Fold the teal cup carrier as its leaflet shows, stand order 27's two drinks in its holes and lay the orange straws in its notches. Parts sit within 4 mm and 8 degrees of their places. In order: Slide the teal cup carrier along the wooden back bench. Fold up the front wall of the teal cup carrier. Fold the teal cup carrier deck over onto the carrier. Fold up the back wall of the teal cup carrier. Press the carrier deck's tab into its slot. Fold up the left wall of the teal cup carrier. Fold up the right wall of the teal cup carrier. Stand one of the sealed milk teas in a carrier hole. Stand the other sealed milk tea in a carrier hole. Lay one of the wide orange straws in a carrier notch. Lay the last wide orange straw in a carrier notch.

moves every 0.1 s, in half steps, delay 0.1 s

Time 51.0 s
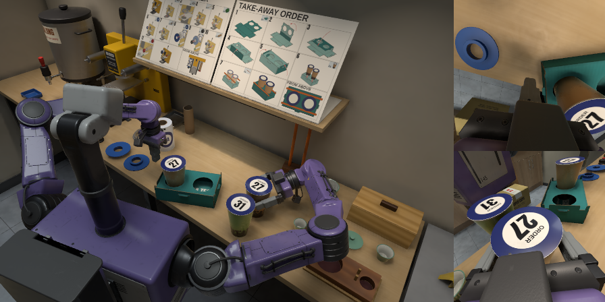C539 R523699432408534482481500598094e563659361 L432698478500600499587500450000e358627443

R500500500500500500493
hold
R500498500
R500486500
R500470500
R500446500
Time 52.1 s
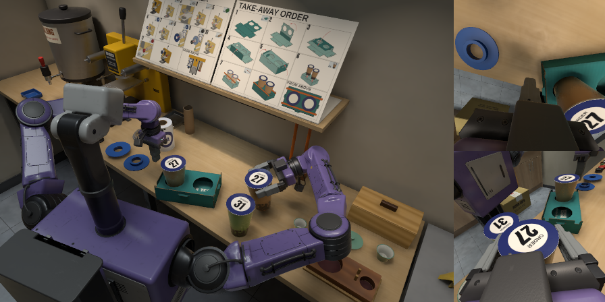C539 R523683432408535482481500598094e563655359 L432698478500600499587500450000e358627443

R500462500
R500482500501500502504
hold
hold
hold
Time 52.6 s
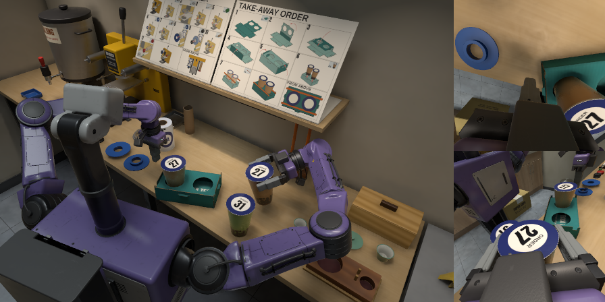C539 R523677432408534482481500598094e562653359 L432698478500600499587500450000e358627443

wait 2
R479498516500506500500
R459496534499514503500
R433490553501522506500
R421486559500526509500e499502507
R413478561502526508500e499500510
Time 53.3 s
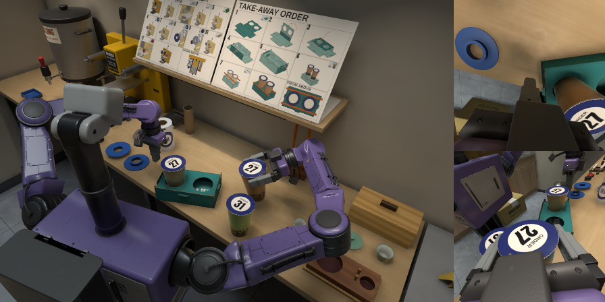C539 R514676439405531491491499600094e562652360 L432698478500600499587500450000e358627443

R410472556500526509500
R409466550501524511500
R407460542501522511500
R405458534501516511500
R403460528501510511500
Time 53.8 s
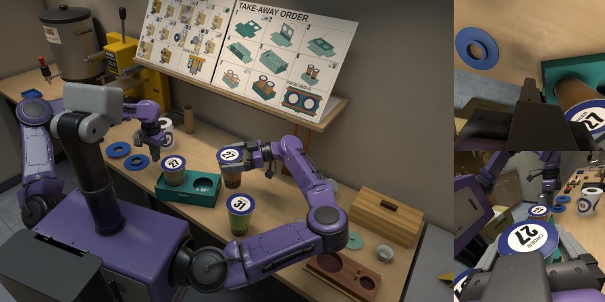C539 R497670449403524507506499600094e561651362 L432698478500600499587500450000e358627444

R403476526502502512500
R404492525502496512500
R416516526501490511500
R435526522499486507500
R462524514500490504500
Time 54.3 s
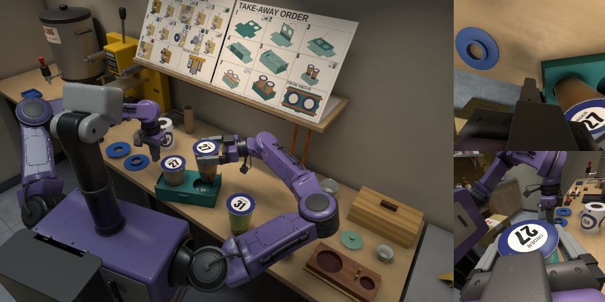C539 R477668455402516506505498600094e558650371 L432698478500600499587500450000e358627444

R482512505
hold
R499496498
hold
R500500500
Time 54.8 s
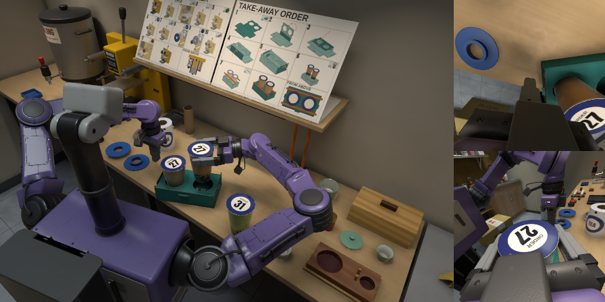C539 R473671456401515502502498600094e556651376 L432698478500600499587500450000e358627444

R500516500
R501536497
R499554498
R499562498
R499564498
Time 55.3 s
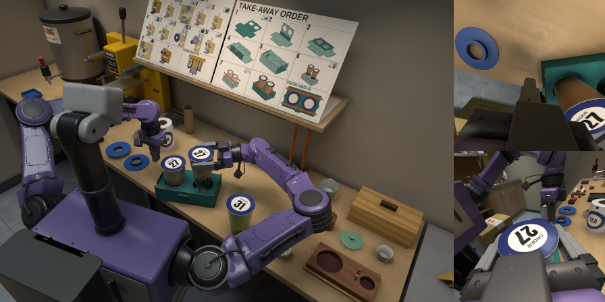C539 R473677456401515502502498600094e556653377 L432698478500600499587500450000e358627444

R499562498
R499552498
R499542498
R500530500
R500522500
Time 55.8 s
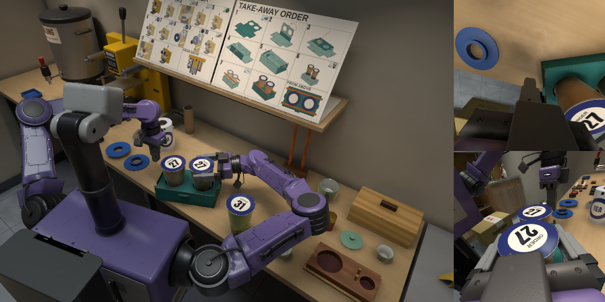C539 R473689456401515502502498600094e556658379 L432698478500600499587500450000e358627444

R500512500
hold
hold
hold
R500498500
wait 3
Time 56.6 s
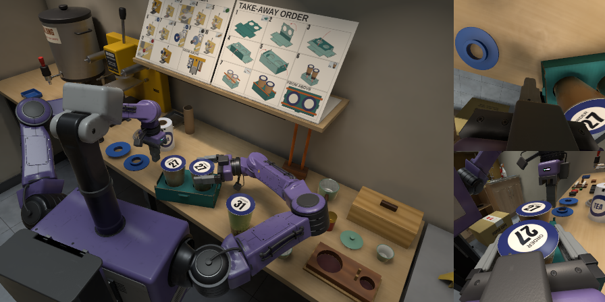C539 R473691456401515502502498600094e556659379 L432698478500600499587500450000e358627444

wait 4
R500500500500500500510
hold
R499502498499500498500
R501514497499500489500
R501526497497500481500
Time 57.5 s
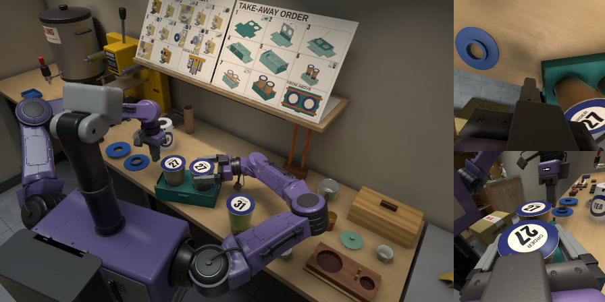C539 R473691456401515502502498600094e556659379 L432698478500600499587500450000e358627444

R503540496496500472500
R507534496496500472500
R523520496497500479500
R543500495498500488500
R563484498
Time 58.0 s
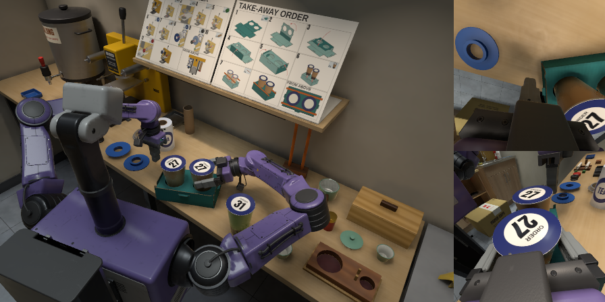C539 R475697455405531502502500600094e555655379 L432698478500600499587500450000e358627444

R573476496
R572474497
R560478497
R537486500
R516494500
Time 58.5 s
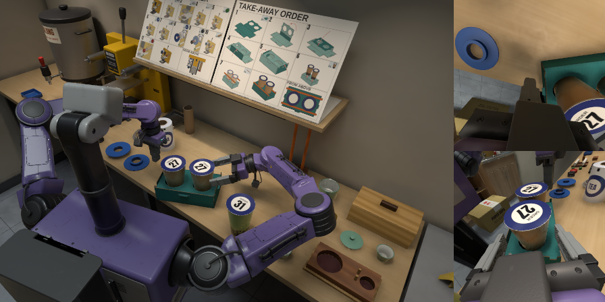C539 R489693455406533502502500600094e557654374 L432698478500600499587500450000e358627444

R503498501
hold
hold
R522492506500510500496
R548486517501522502488
R582476528502538504500
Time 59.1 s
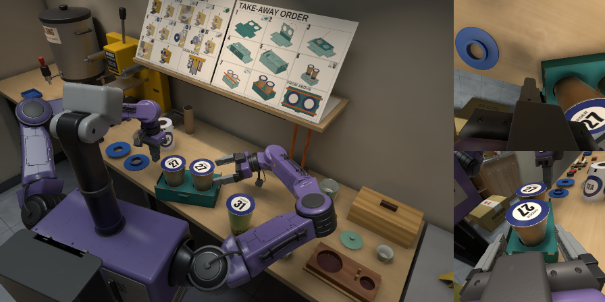C539 R492692455406533504505500600082e558653372 L432698478500600499587500450000e358627444

R603470535504550507491
R614468538504560507500
R614470538504566507491
R606476535506568506500
R599480530507568505491
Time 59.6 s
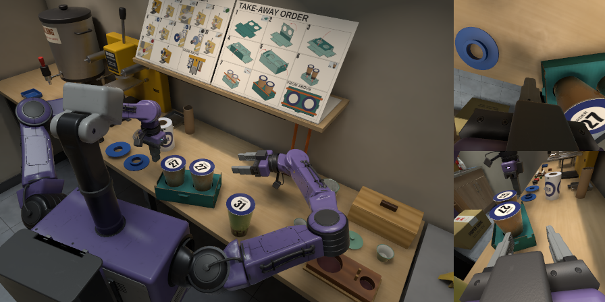C539 R515686463414529542543499590064e563655356 L432698478500600499587500450000e358627444

R590484526507570505500
R585486522507570505490
R579492519509570504500
R575494516510570501491
R573496512510570501500
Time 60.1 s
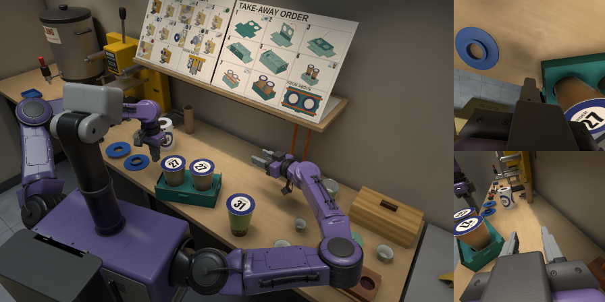C539 R532683468441523578579497561045e565658343 L432698478500600499587500450000e358627444

R572496511513570502494
R575498507513568502500
R579498507514568501500
R585498506514568501500
R590498506515570503500
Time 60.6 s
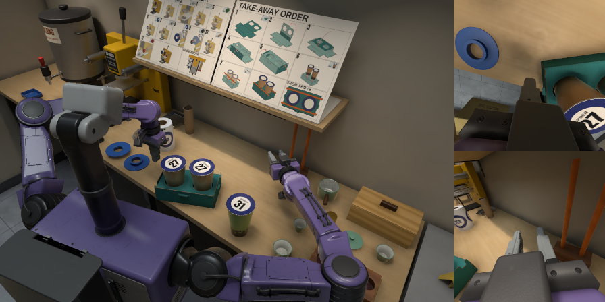C539 R548682471487514598599495514030e565661334 L432698478500600499587500450000e358627444

R595498503517568502500
R595494503517564502500
R586494503514552501500
R571494504513540502500
R545496503507524501500
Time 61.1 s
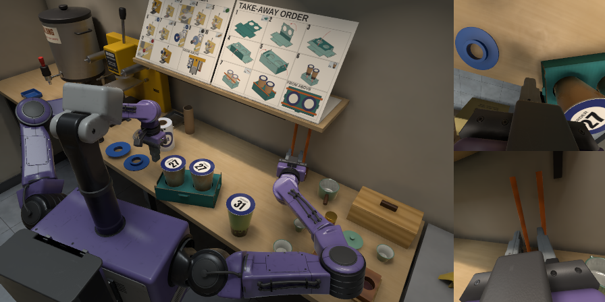C539 R568681472534503594594498466030e565659340 L432698478500600499587500450000e358627444

hold
hold
hold
hold
R508514514
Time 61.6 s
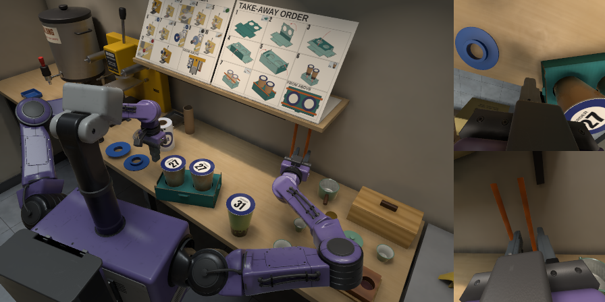C539 R573681472544500590590500456030e565658343 L432698478500600499587500450000e358627444

R514528526
R519538540
R521534543
R520522541
R518510533
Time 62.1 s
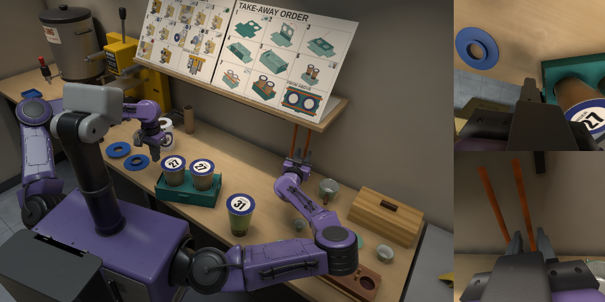C539 R577687479544500590590500456030e564656353 L432698478500600499587500450000e358627444

R512504521
R505500509
hold
hold
R500500500500500500481
R500500500
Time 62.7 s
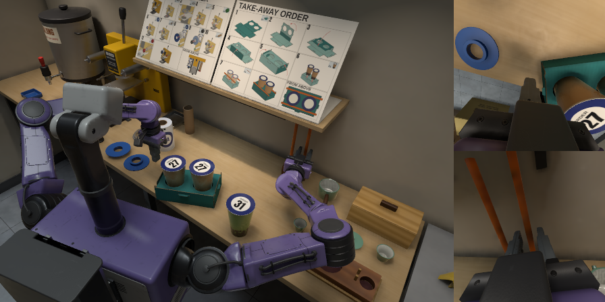C539 R578688482544500590590500456030e564656355 L432698478500600499587500450000e358627444

hold
hold
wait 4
R500478500
R500454500
R500436500e500490484
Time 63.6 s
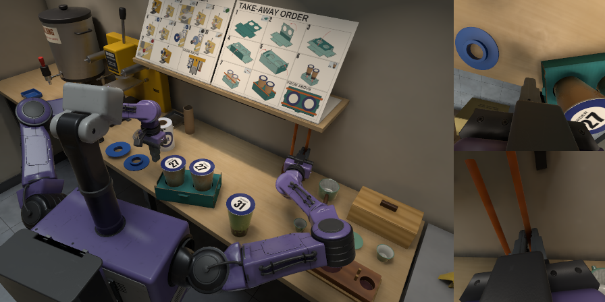C539 R579686482544500590590500456011e564656355 L432698478500600499587500450000e358627444

R496436497e499486482
R489448492496502505500e499486485
R476460486492506511500
R448478467483510523500
R418494451474516532500
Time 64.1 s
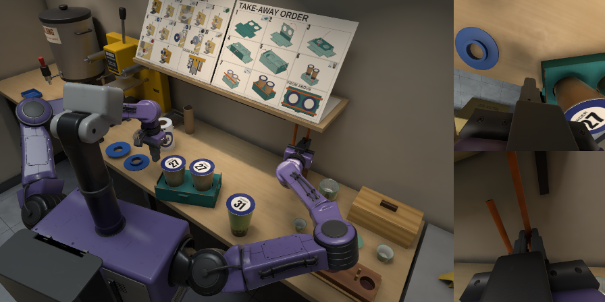C539 R576675481545504589589502455011e563652351 L432698478500600499587500450000e358627444

R397506438467520539500
R388510434461522542500
R386510433461524544500
R383508432461526544500
R381506433461530544500e464432534
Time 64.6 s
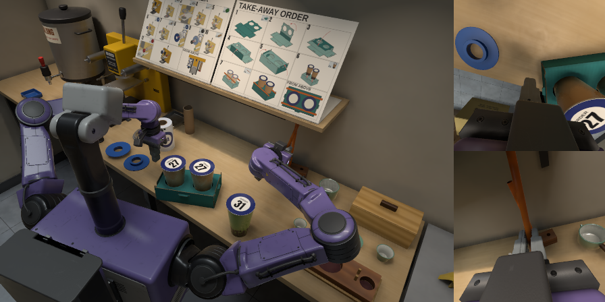C539 R554675467551539576579514440011e560641349 L432698478500600499587500450000e358627444

R379500434460530543500
R379498437460532543500
R377496438460534543500
R374494441462536543500
R371490443464538543500
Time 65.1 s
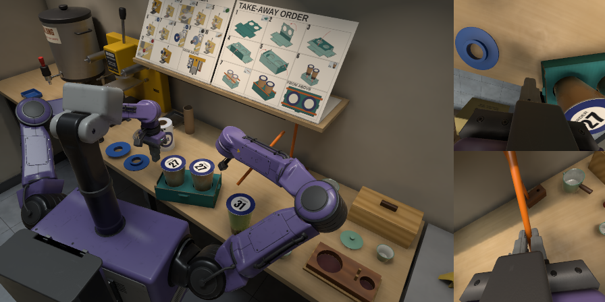C539 R529675453548574548558515420011e551627357 L432698478500600499587500450000e358627444

R367490450466540542500
R366490455468542541500
R364492460470544541500
R364494468475546541500
R361500476481548540500
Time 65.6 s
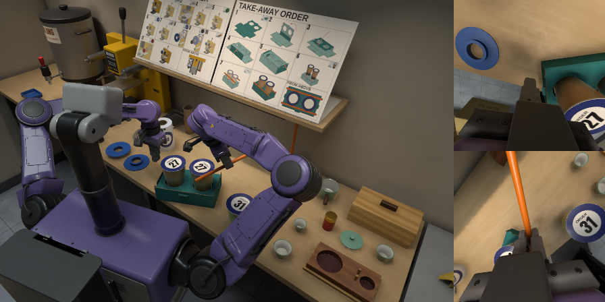C539 R500673442532594515528506404011e539618369 L432698478500600499587500450000e358627444

R362508485489548538500
R364522497497548536500
R370534505505546534500
R390542512511540528500
R414540513514530522500
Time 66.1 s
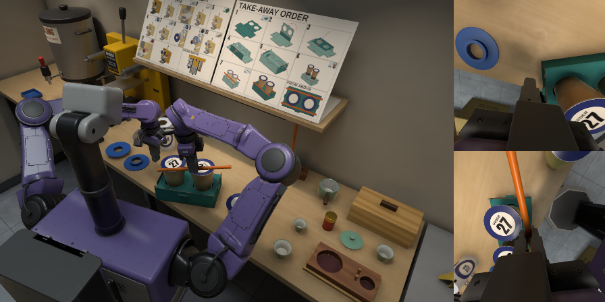C539 R472677440509600503492504400011e532621383 L432698478500600499587500450000e358627444

R448528510512518514500
hold
R493504504
hold
hold
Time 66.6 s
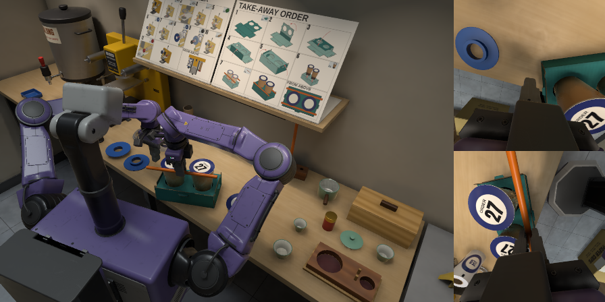C539 R463681441502600508482509402011e531625388 L432698478500600499587500450000e358627444

hold
R500500500
hold
R500504500
R502524504
R503546510
R503568514
R504578516
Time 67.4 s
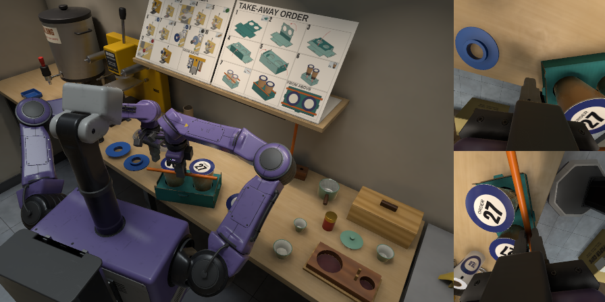C539 R463684442501600509481509402011e531627389 L432698478500600499587500450000e358627444

R504580516
R504574516
R504558511
R501540506
R501522502
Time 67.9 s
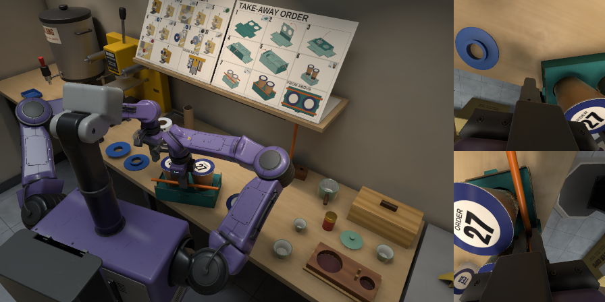C539 R464701445501600508481508402011e532633394 L432698478500600499587500450000e358627444

hold
R500502500
hold
hold
R500498500500500500505
hold
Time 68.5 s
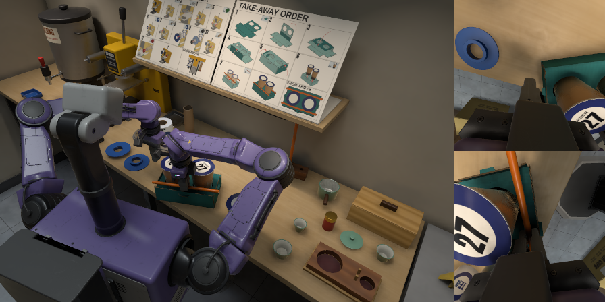C539 R464703446501600509481509402011e532635395 L432698478500600499587500450000e358627444

hold
R499484498
R500464496
R498432492
R497410486
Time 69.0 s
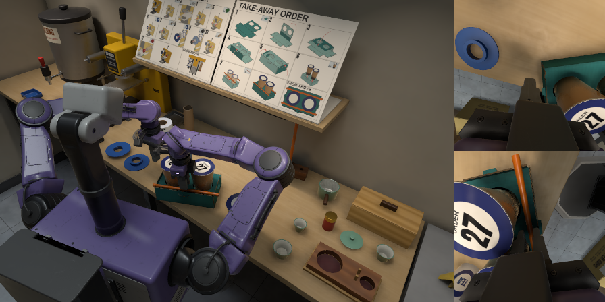C539 R464700445501600508482509402016e532634394 L432698478500600499587500450000e358627444

R495404482
R497414481
R498442488
R499470494
hold
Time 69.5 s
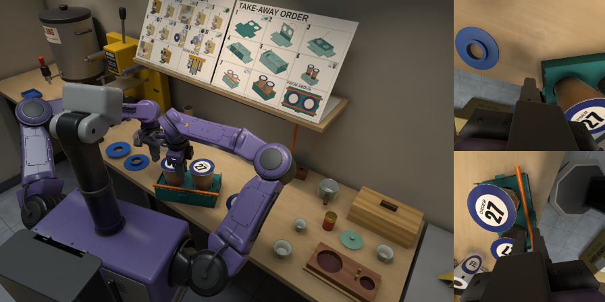C539 R463682442501600509481509402016e531626389 L432698478500600499587500450000e358627444

hold
R500500500
hold
R515492507501500493500 L493500513505500497500
R537484518503498480503 L485500531512500493500
R569476535504494466500 L471500559520500487500
R592472548506492453500 L459498579529500482500
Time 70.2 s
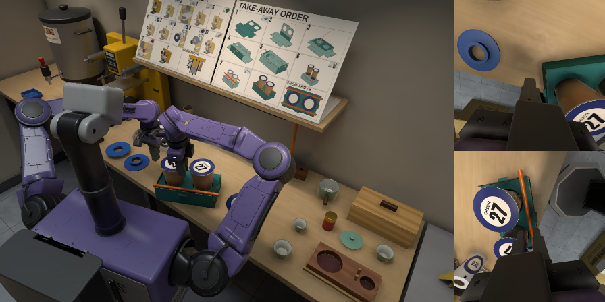C539 R467680444508599509483511402019e528623388 L431698481502600503587500450000e354628443

R611472558506492444500 L452498595534500479500e429538491
R621476563506494440505 L452498599537500480500e429544491
R624484564505494438500 L458498589533500482500
R625492566503496439500 L465498574528500485500
R624498564501498440500 L478498546519502489500
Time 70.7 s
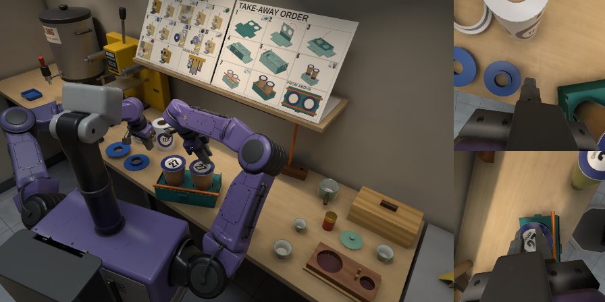C539 R488676455541590514493519402024e521616386 L422697499515596525587499450000e343635442

R623504562500500441504 L488498525
R622508561498500442500
R621512559496500443500
R622514556495500441500
R621516555493500442500
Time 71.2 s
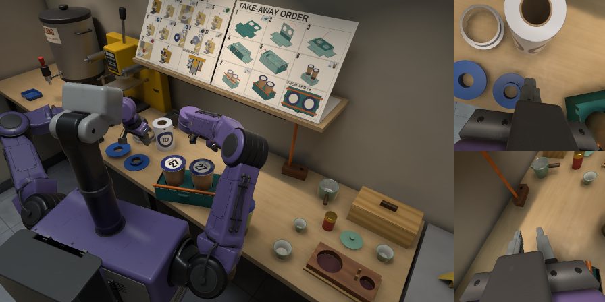C539 R514677469575565514502519402028e511616391 L419697505520592533586500449000e339637441

R620516553491502441500
R618516549489502442500
R618516545486502441500
R616514541486500441500
R603510535486500449500
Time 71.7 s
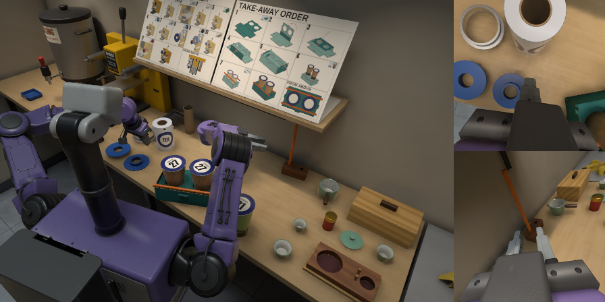C539 R540680480596528509506510401028e504626402 L419697505520592533586500449000e339637441

R583508527488500457500
R553504517492500473500
R524504507494500485500
hold
R500502500
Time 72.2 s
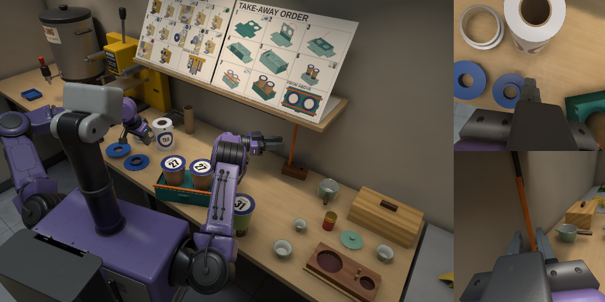C539 R557681486600500507507500400028e502639410 L419697505520592533586500449000e339637441

hold
hold
R512510500
R526522502
R540532503
R548534504
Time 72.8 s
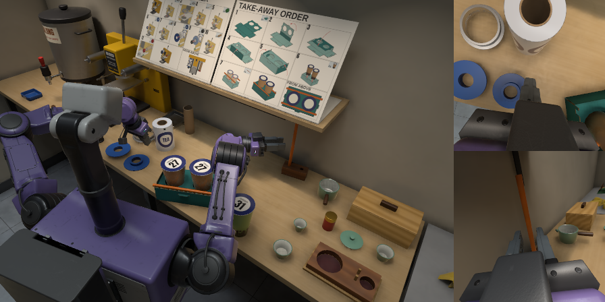C539 R558683486600500507507499400028e503640410 L419697505520592533586500449000e339637441

R546526505
R542514502
R530504502
hold
hold
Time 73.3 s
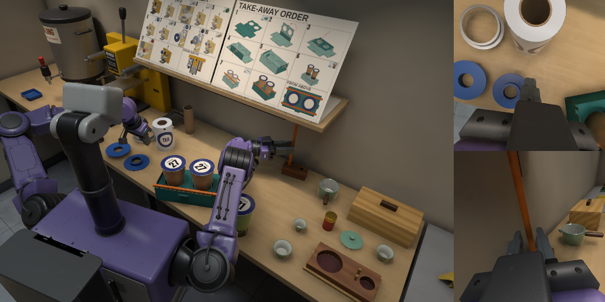C539 R568688487600500507507500400028e508645411 L419697505520592533586500449000e339637441

hold
R499500498500500500483
hold
R500500500
hold
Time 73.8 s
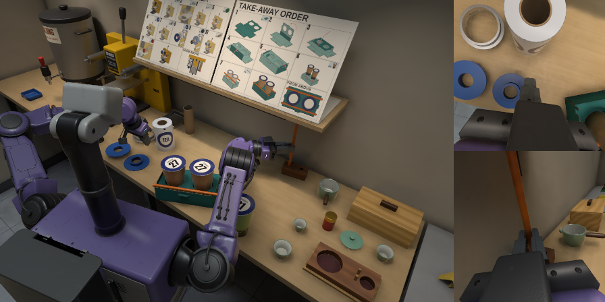C539 R568688487600500507507500400012e508645411 L419697505520592533586500449000e339637441

hold
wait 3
R500478500
R500456500
R500438500
R498438496
